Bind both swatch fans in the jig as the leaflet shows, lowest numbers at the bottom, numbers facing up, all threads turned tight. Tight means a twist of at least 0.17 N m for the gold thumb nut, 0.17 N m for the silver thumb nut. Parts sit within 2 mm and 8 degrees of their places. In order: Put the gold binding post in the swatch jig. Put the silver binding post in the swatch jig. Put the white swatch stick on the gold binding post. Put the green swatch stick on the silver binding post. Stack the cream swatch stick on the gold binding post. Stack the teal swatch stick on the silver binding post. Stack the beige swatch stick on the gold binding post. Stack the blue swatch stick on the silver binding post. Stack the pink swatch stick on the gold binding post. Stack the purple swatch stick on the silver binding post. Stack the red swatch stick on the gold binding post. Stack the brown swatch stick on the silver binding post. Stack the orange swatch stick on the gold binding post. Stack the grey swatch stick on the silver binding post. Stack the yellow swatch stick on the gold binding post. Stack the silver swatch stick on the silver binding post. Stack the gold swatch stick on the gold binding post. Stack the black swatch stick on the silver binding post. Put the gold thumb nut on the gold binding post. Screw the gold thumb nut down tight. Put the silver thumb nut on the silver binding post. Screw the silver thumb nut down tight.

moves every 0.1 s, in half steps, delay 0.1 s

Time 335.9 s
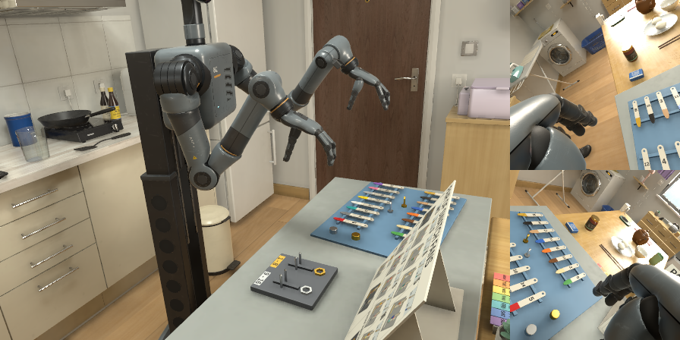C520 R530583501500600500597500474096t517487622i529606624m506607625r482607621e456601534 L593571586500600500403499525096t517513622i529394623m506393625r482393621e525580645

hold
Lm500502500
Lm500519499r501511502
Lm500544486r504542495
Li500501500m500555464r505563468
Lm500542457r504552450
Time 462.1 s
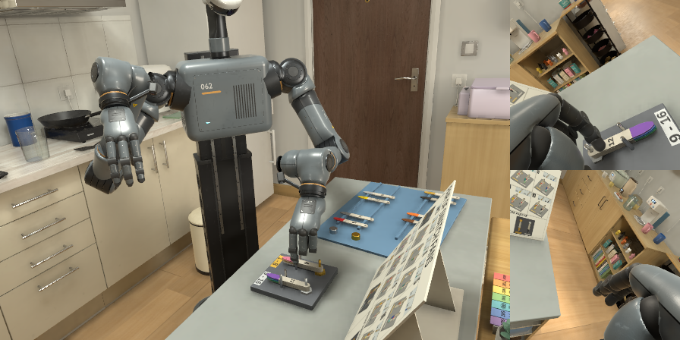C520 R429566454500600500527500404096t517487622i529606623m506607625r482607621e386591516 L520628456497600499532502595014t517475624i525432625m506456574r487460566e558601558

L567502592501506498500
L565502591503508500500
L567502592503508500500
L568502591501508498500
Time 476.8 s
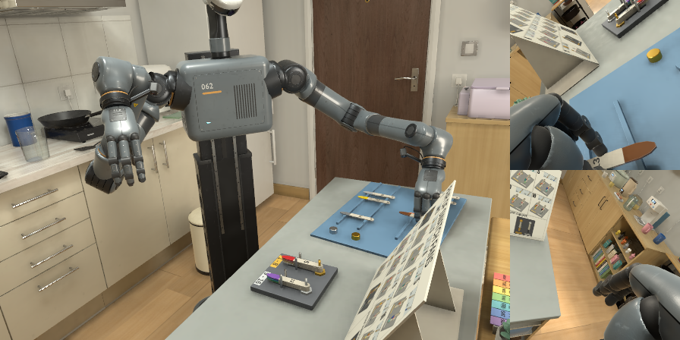C520 R430566454500600500527500404096t517487622i529606623m506607625r482607621e387591516 L609635505500600500546500589002t516467624i525440626m506456570r487460562e584584604

L401474480500496500500
L398488477500496503500
L398496477500494503500
L398500477499494502500
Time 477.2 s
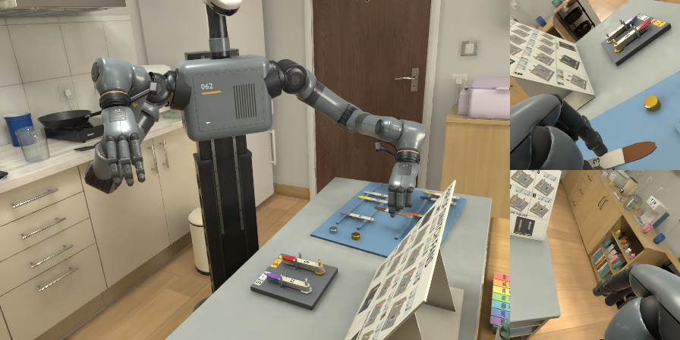C520 R430566454500600500527500404096t517487622i529606623m506607625r482607621e387591516 L588628500500600500543500590002t516467624i525440626m506456570r487460562e582585607

L398500477499496502500
L400498471499496502500
L402498462499496502500e478534464
L406498451497496503500
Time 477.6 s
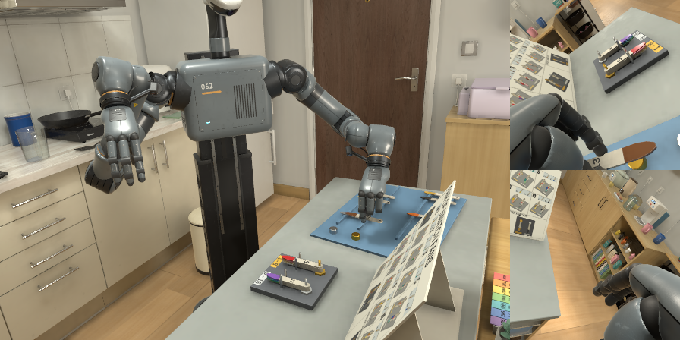C520 R430566454500600500527500404096t517487622i529606623m506607625r482607621e386591516 L566628495499600500540501592002t516467624i525440626m506456570r487460562e579590605

L414498441499496502500
L421498432499496502500
L428496424499496502500t503494499m500500499r500499499
L430496421499496502500
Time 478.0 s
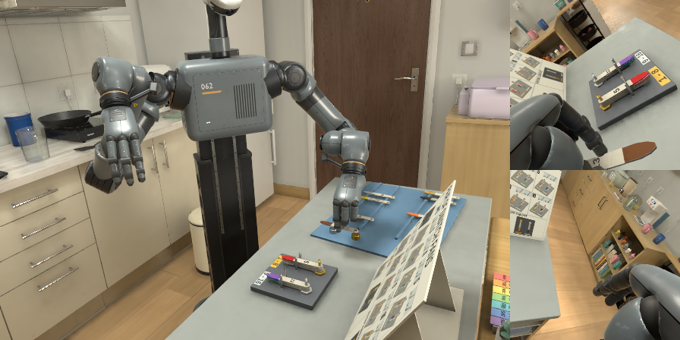C520 R430566454500600500527500404096t517487622i529606623m506607625r482607621e386591516 L549628485498600499537502593002t516467624i525440626m506456570r487460562e574597591

L432496422499494502500
L430496421
L430496421499496502500
L432496422499494502500
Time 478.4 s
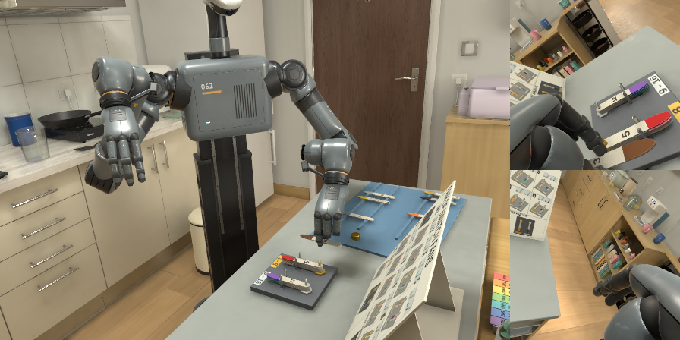C520 R430566454500600500527500404096t517487622i529606623m506607625r482607621e386591516 L532627465497600499533502594002t517467624i525440626m506456569r487459561e567600571

L435498425
L440504434499496502500
L449514449
L462524467
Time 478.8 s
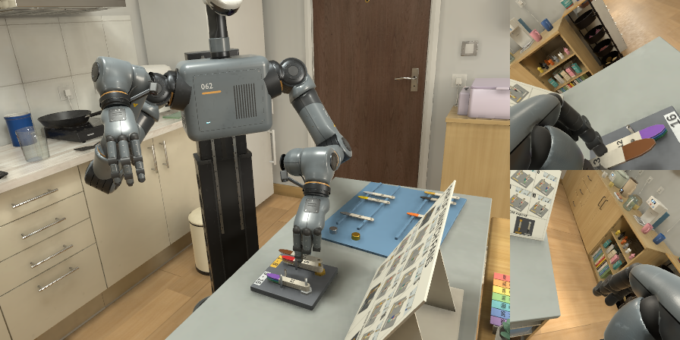C520 R429566454500600500527500404096t517487622i529606623m506607625r482607621e386591516 L518627449496600499530502595002t517467624i525440626m506456569r487459561e558599555

L476528486
L490518497
L497506500
hold
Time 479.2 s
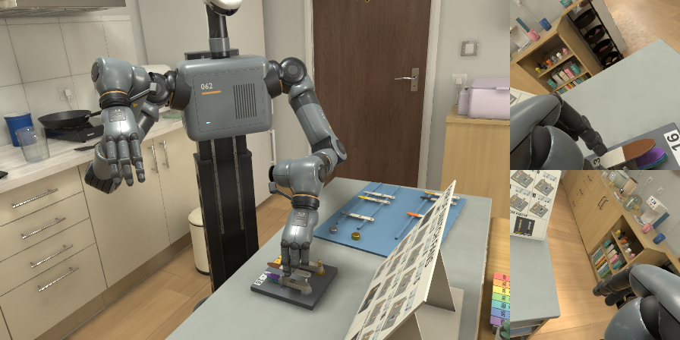C520 R429566454500600500527500404096t517487622i529606623m506607625r482607621e386591516 L512631445496600499530502595002t517467624i525440626m506456569r487459561e553599551

hold
L498506499499502502500
L494510498499506502500t500494498i499507498
L496510499
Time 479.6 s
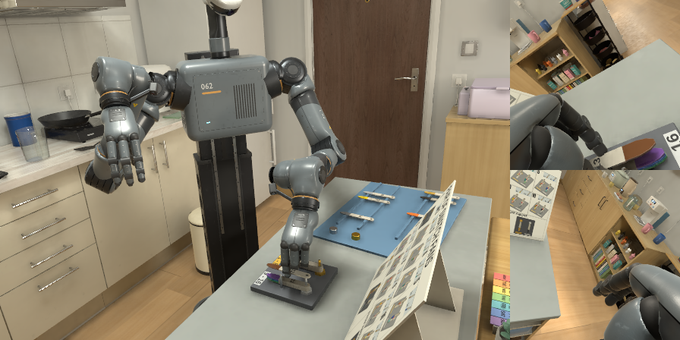C520 R430566454500600500527500404096t517487622i529606623m506607625r482607621e386591516 L512632445495600498531503595002t517467624i525440626m506456569r487459561e553599551

L498508499
L500508500
L500508500
hold
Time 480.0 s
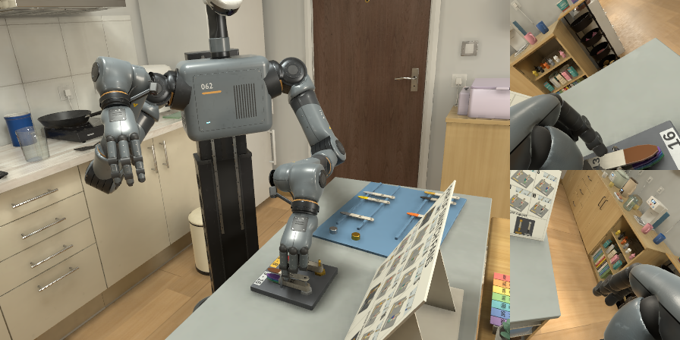C520 R430566454500600500527500404096t517487622i529606623m506607625r482607621e386591516 L511634444495600498532503595002t516467624i525440626m506456569r487459561e553599551

hold
L502500501t503494499
hold
hold
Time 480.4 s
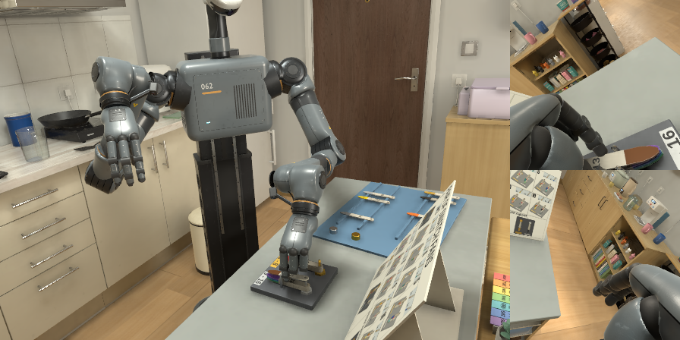C520 R430566454500600500527500404096t517487622i529606623m506607625r482607621e386591516 L511635444495600498532503595002t516467624i525440626m506456569r487459561e553599551

hold
L502500504
L502502507
L502502504
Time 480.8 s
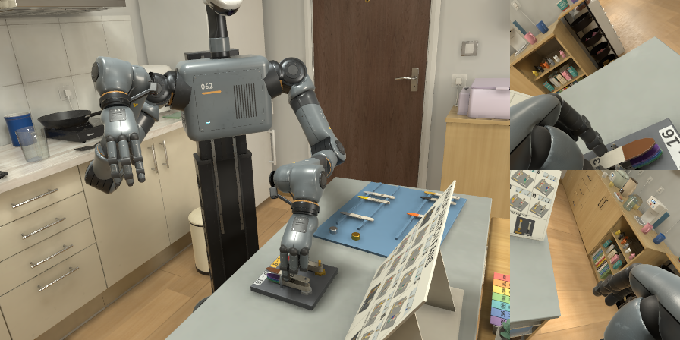C520 R430566454500600500527500404096t517487622i529606623m506607625r482607621e386591516 L511635445495600498532503595002t517467624i525440626m506456569r487459561e553600551

L500502500
L500502500
hold
L502500501
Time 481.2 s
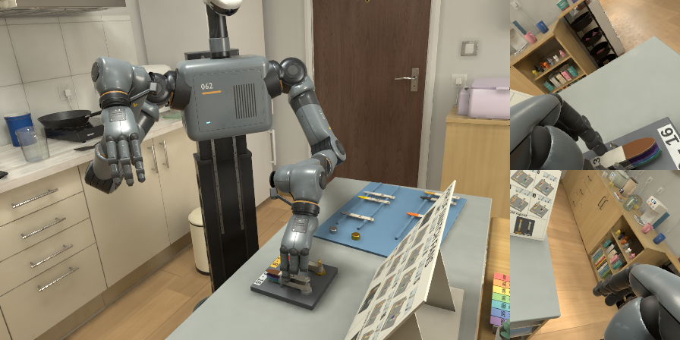C520 R429566454500600500527500404096t517487622i529606623m506607625r482607621e386591516 L511635445495600498532503595002t518467624i525440626m506456569r487459561e553600552

hold
Lt500495499
hold
L500500500502502501500
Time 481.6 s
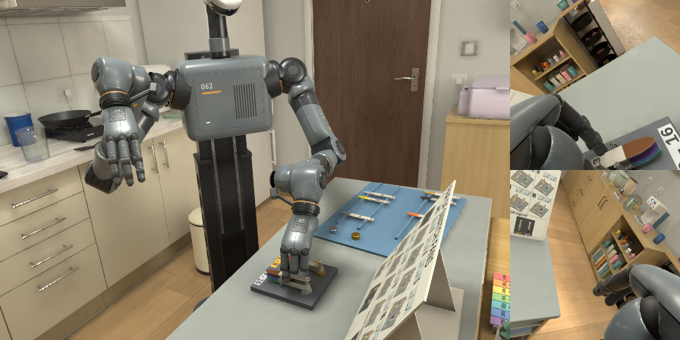C520 R429566454500600500527500404096t517487622i529606623m506607625r482607621e386591516 L511635445495600498532503595002t517467624i525440626m506456569r487459561e553600552

L501502498505508509500
L503504497507512513500
L501512498505510509500
L500516500502506504500
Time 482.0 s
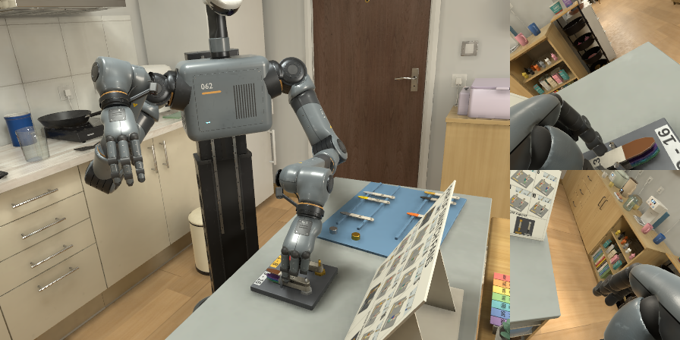C520 R429566454500600500527500404096t517487622i529606623m506607625r482607621e386591516 L511636445489599502538502593002t517467624i525440626m506456569r487459561e554599550

L500510500500502503500
hold
hold
L500502500
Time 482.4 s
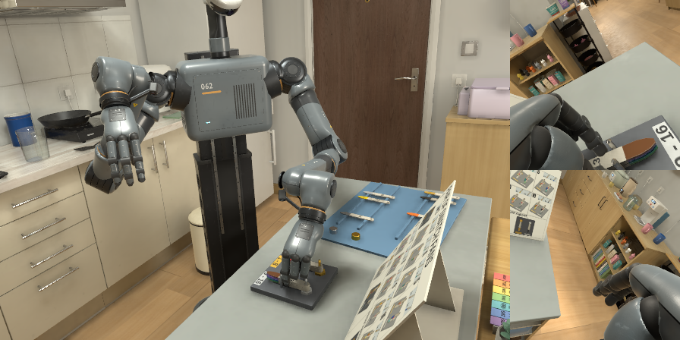C520 R429566454500600500527500404096t517487622i529606623m506607625r482607621e386591516 L511638445487599503539502592002t517467624i525440626m506456569r487459561e554598550

Lt500498499i500503499
Lt500501500i500499500
hold
Lt500502500i500498500
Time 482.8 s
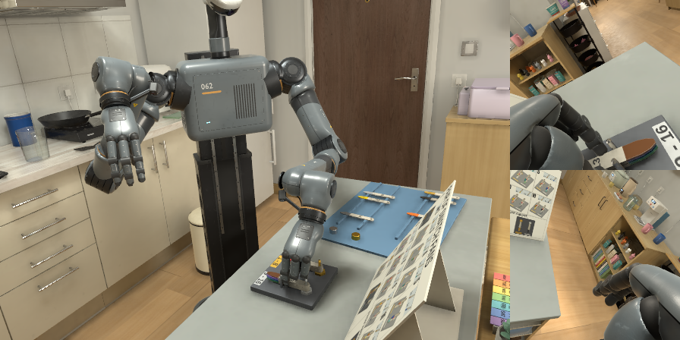C520 R430566454500600500527500404096t517487622i529606623m506607625r482607621e386591516 L511638445487599503539502592004t517468624i525439626m506456569r487459561e554598550

Lt500502500i500498500
Lt500503500i500497500
Lt500507500i500493500m500500502r500501502
Lt500505499i500495499m500500504r500501504
Li500497499m500500504r500501504
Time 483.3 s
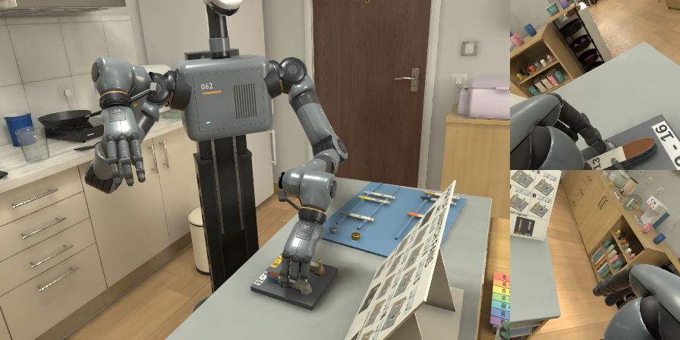C520 R430566454500600500527500404096t517487622i529606623m506607625r482607621e387591516 L511638445487599503539502592012t517473624i525433626m506457570r487459562e554598550

Li500500499m500500503r500500503
Lm500500502r500500502
hold
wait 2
L503478505
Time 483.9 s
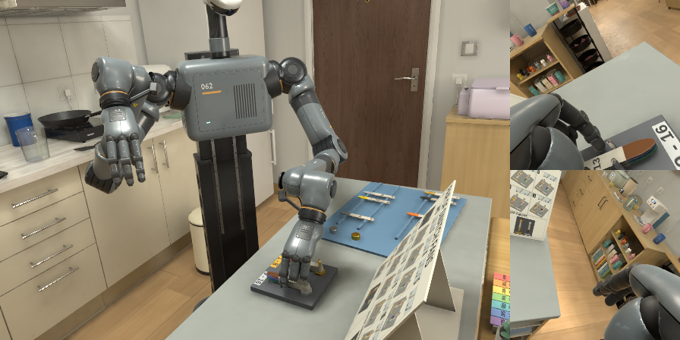C520 R430566454500600500527500404096t517487622i529606623m506607625r482607621e386591516 L511638445487599503539502592013t517475623i525432625m506457574r487460566e554598550

L508444512
L529440531
L555466559500502497500
L573490579
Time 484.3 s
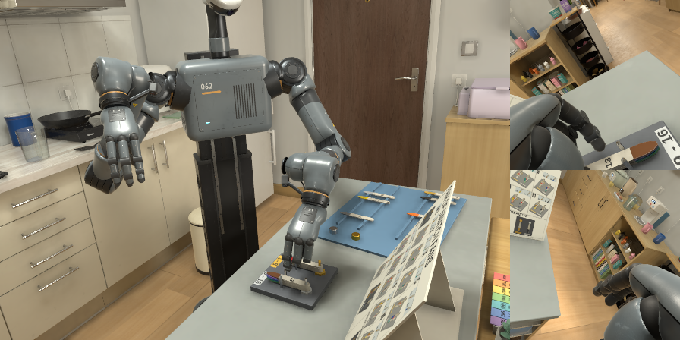C520 R429566454500600500527500404096t517487622i529606623m506607625r482607621e386591516 L514629448487599502539503592014t517475623i525432625m506457574r487460566e557598552

L577498583500502497500
L577502583501502496500
L575502583
L573502582500504497500
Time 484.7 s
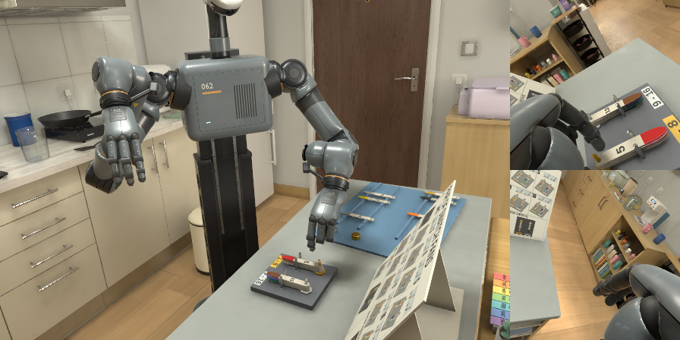C520 R430566454500600500527500404096t517487622i529606623m506607625r482607621e387591516 L532628467490599502540502592014t517475623i525432625m506457574r487460566e568599569

L574502580500504497500e530488588
L577502580503502497500
L580502577503502497500
L585502570500502497500
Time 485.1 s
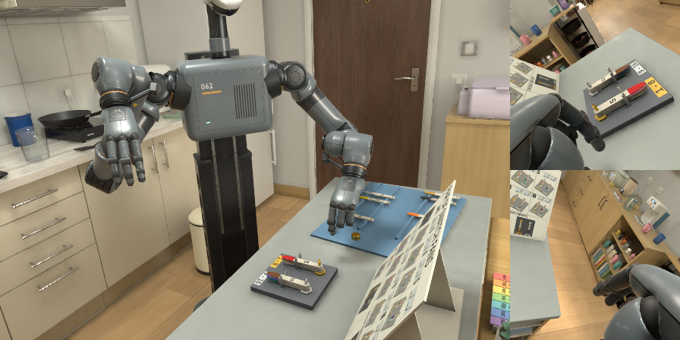C520 R430566454500600500527500404096t517487622i529606623m506607625r482607621e387591516 L546628482492600501542502591014t517475623i525432625m506457574r487460566e575597589

L591502565500502497500
L595500554501502496500
L600500545501502496500
L604500540e511476532
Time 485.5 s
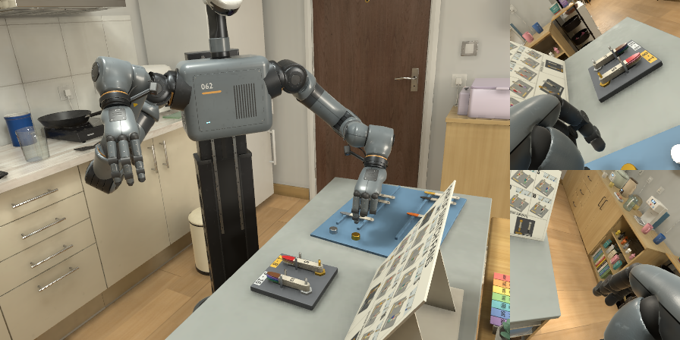C520 R430566454500600500527500404096t517487622i529606623m506607625r482607621e387591516 L565628496494600501543502590014t517475623i525432625m506457574r487460566e579590604

L605502535500502497500
L603502534
L605500535501502496500
L605500535501502496500
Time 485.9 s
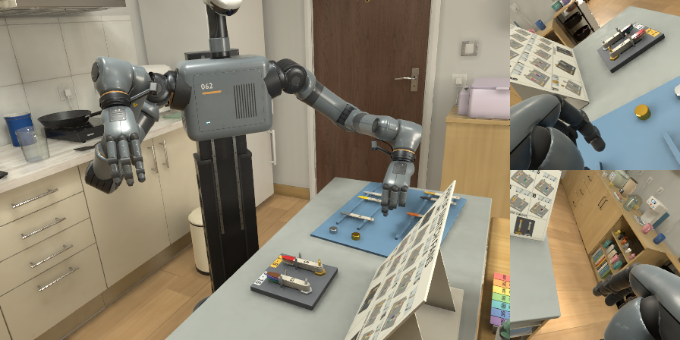C520 R430566454500600500527500404096t517487622i529606623m506607625r482607621e386591516 L590628505496600500544501590014t517475623i525432625m506457574r487460566e582585610

L605500535
L601504534500502497500
L596512534
L577528526500502497500
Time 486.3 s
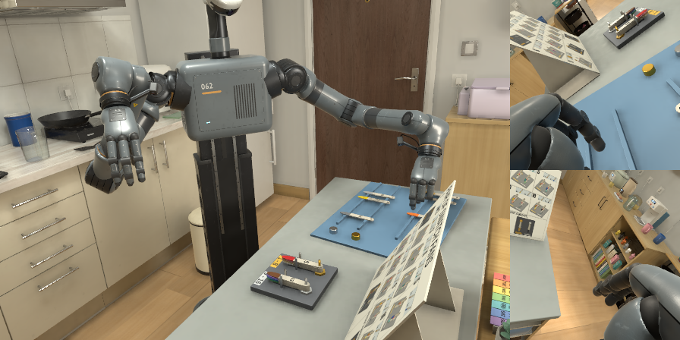C520 R430566454500600500527500404096t517487622i529606623m506607625r482607621e386591516 L610629511498600500546501589014t517475623i525432625m506457574r487460566e584581610

L547544515
L522538508500500497500
L506516502
L500502500
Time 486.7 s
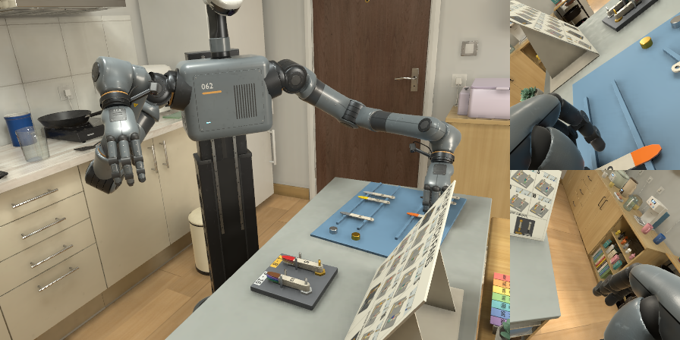C520 R430566454500600500527500404096t517487622i529606623m506607625r482607621e386591516 L622636515499600500547501588014t517475623i525432625m506457574r487460566e585581607

L500500500501500498500
L500500500
L500508500
L500524500
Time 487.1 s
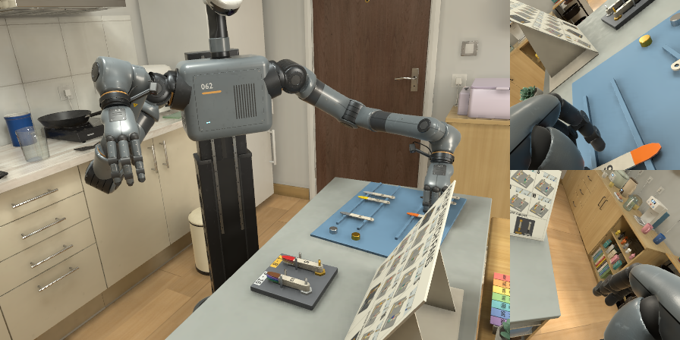C520 R430566454500600500527500404096t517487622i529606623m506607625r482607621e386591516 L622636515500600500547500588014t517475623i525432625m506457574r487460566e585581607

L498532499
L498528499
L500518500
L500506500500502500500
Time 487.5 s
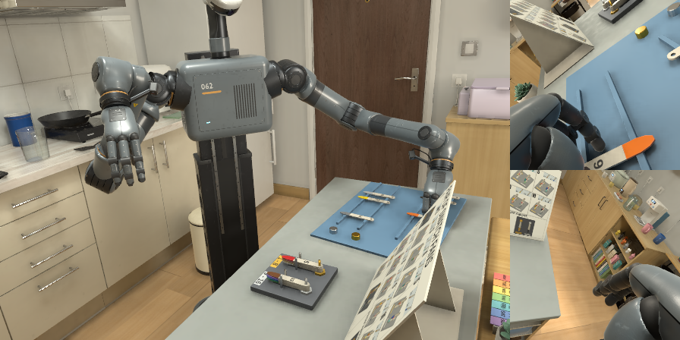C520 R430566454500600500527500404096t517487622i529606623m506607625r482607621e386591516 L622642515500600500547500588014t517475623i525432625m506457574r487460566e584583606

hold
L500502500500500500500t501497500i500502500
Li500503500m500500498r500500498
Lm500500497r500500497
L500500500t500497499i500504499m500500497
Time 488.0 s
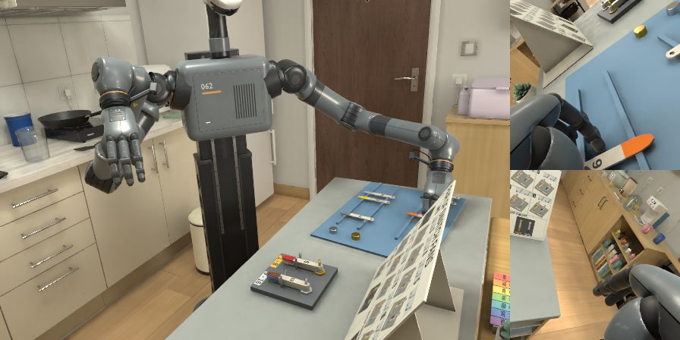C520 R429566454500600500527500404096t517487622i529606623m506607625r482607621e386591516 L622643515500600500547500588012t517474623i525433625m506457574r487460566e584583605

Lt500497500m500500497r500500497
L500500503r500499498
Lm500500498r500499498
Lt500499500i500501500
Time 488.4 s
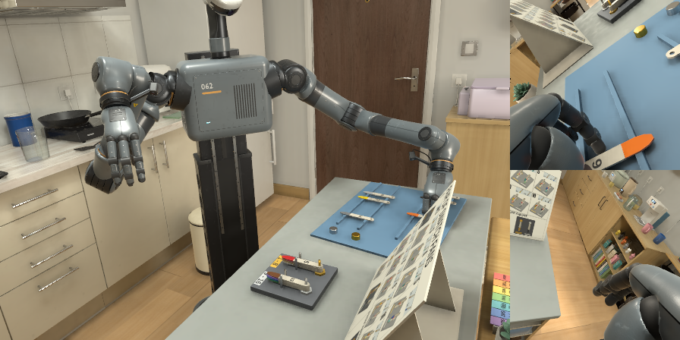C520 R430566454500600500527500404096t517487622i529606623m506607625r482607621e386591516 L622643515500600500547500588007t517470623i525437624m506456570r487459562e584583605

Li500502500
Lt500499500
L495484496t500499500
L485462493t500498500i500501500
L462448487500498500500
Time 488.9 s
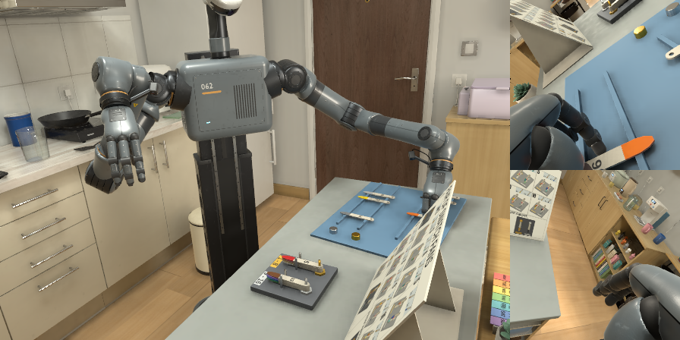C520 R430566454500600500527500404096t517487622i529606623m506607625r482607621e386591516 L621641515500600500547500588005t517469623i525438624m506457569r487459561e584583606

L434444480499496502500i500502500
L416452474499494502500t500498500
L407466469
L401484467500496503500t500497499i500503499
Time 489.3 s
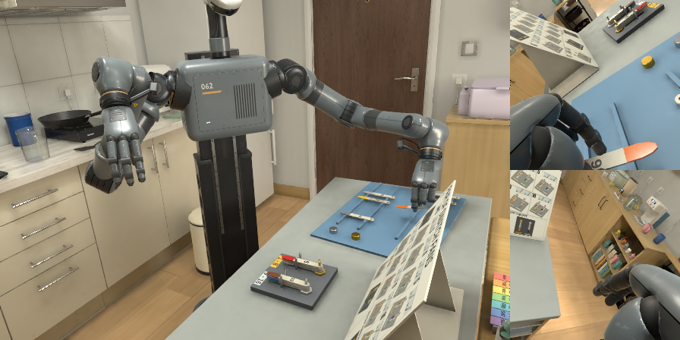C520 R430566454500600500527500404096t517487622i529606623m506607625r482607621e386591516 L609630511500600500545500590004t517468623i525439624m506457569r487459561e583582611

L399494465500494503500
L399500465
L398500467499496502500
L400500468499494502500
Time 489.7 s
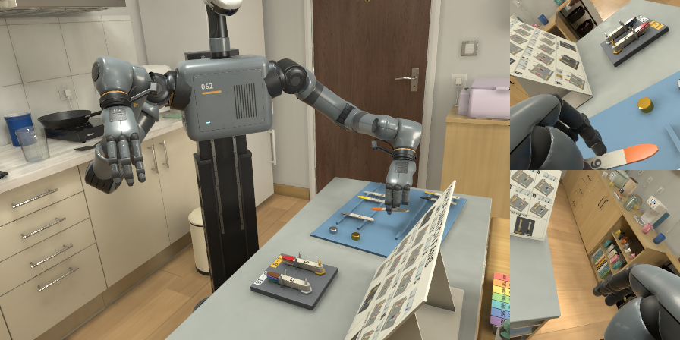C520 R430566454500600500527500404096t517487622i529606623m506607625r482607621e386591516 L587628504499600500542500591003t517468623i525439624m506457569r487459561e581585611

L399498466499494502500
L402498462499496502500
L405498455499496502500
L409498447499496502500e477538443
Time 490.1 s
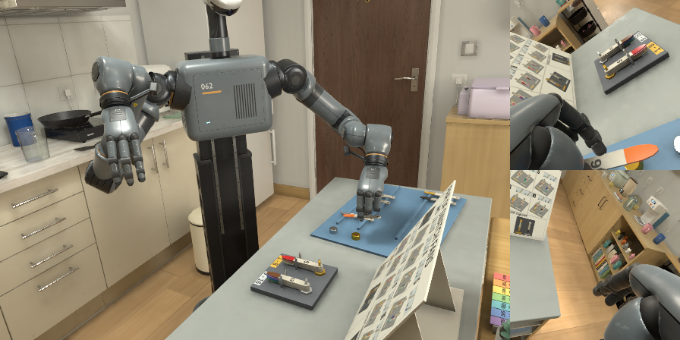C520 R430566454500600500527500404096t517487622i529606623m506607625r482607621e386591516 L565628496498600500538501593003t517468623i525439624m506457569r487459561e578590606

L412498440499496502500
L417496434499496502500
L424494429499496502500
L426496426499494502500
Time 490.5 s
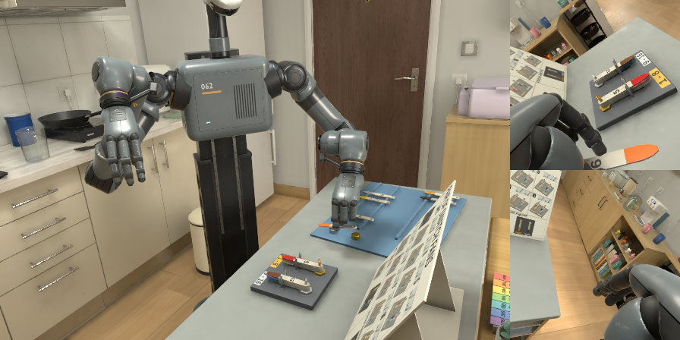C520 R430566454500600500527500404096t517487622i529606623m506607625r482607621e386591516 L548628485497600499535501594003t517468623i525439624m506457569r487459561e573597591

L425496424499494502500
L430500434499496502500
L440508447
L455518464499498502500
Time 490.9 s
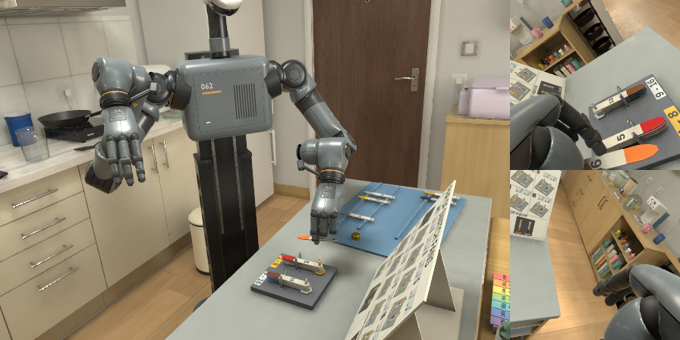C520 R430566454500600500527500404096t517487622i529606623m506607625r482607621e386591516 L530627467496600499531502595003t517468623i525439624m506457569r487459561e566601573

L468526479
L481522492
L494510498
hold
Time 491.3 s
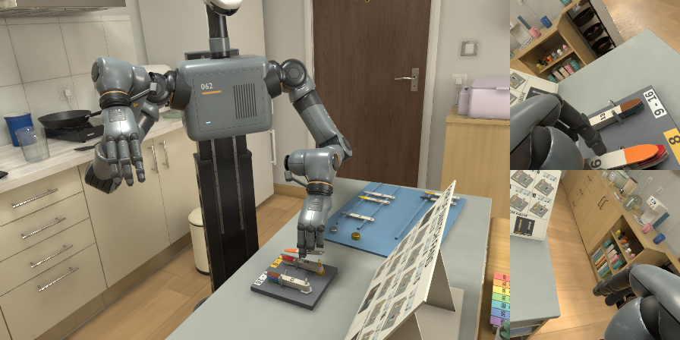C520 R430566454500600500527500404096t517487622i529606623m506607625r482607621e386591516 L523631462496600499530502595003t517468623i525439624m506457569r487459561e562602567

hold
L500500500498498499500
L497502500500488500500
L496506502500480503500
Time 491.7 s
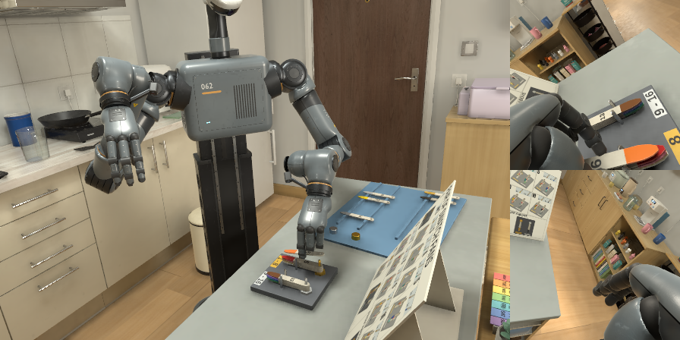C520 R430566454500600500527500404096t517487622i529606623m506607625r482607621e386591516 L523632462496600499530503595003t517468623i525439624m506457569r487459561e561603568

L497508500
L496506499500494500500t502498500
L498504499
L500506500
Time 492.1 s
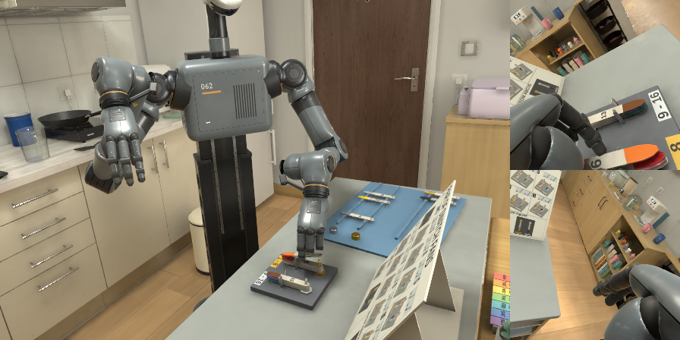C520 R429566454500600500527500404096t517487622i529606623m506607625r482607621e386591516 L522633462495600498520503598003t517468623i525439624m506457569r487459561e559604569

L500508500
L500508500
hold
hold
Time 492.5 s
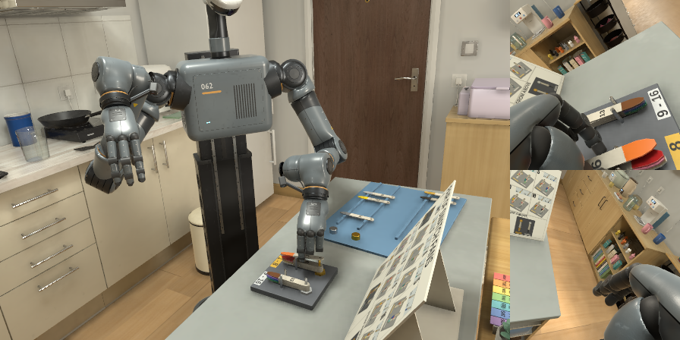C520 R430566454500600500527500404096t517487622i529606623m506607625r482607621e386591516 L522634462495600498520503598004t518469623i525440624m506457569r487459561e558605569

hold
L500494500
L500488500t500496499i500502500
L500486500
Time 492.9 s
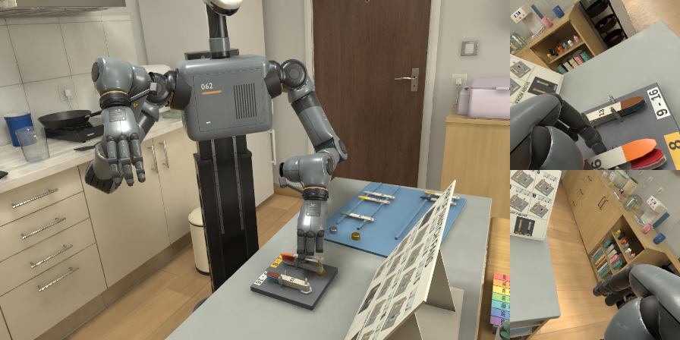C520 R430566454500600500527500404096t517487622i529606623m506607625r482607621e386591516 L522634462495600498520503598004t518469623i525440624m506457569r487459561e558605569

L500488500t500497499
hold
L502498501i500503499
hold
